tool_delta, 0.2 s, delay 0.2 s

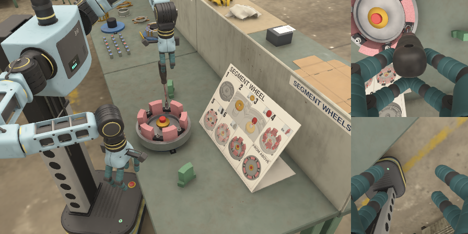R -201 715 570, 1 100 0, -39 0 -92, 58, tips 19 -37 131, 19 37 131, -19 36 131, -19 -36 131. L -76 629 1040, -5 100 2, -11 -2 99, 25, tips 19 20 131, 19 -21 131, -19 -5 126, -19 5 126. Base. Camera 919, -5 65 76, 100 7 0

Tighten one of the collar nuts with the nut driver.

R500500500500500500499t500500500i500500500m500500500r500499500 L505488502496498579485t500475489i497537480m500518489r500481488 B500500500
